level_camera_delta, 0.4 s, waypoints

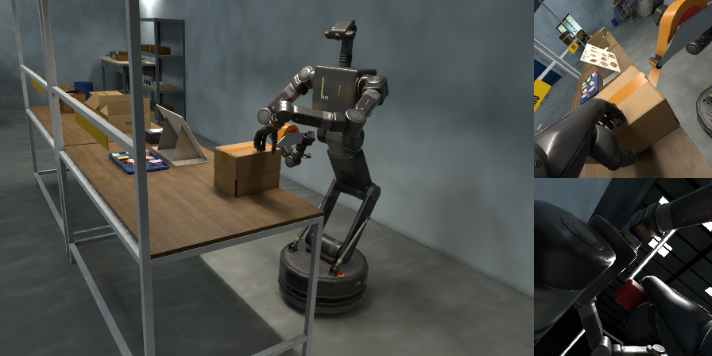R 284 509 2210, 57 -39 -73, -18 -92 36, 0, tips 16 59 99, 20 36 73, 5 35 73, -8 29 72, -20 36 76. L 28 503 1861, -2 100 1, 63 2 -78, 52, tips 15 -13 125, 21 -80 126, 4 -80 125, -12 -81 122, -28 -83 110. Base. Camera 1491, 2 32 95, 100 -5 0

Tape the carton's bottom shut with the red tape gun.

R443492551513501511500t505519478i500500496m500499496r500500495l505500498 L502509502498501498501t500500500i501501500m500499501r500500500l500500500 B500500500
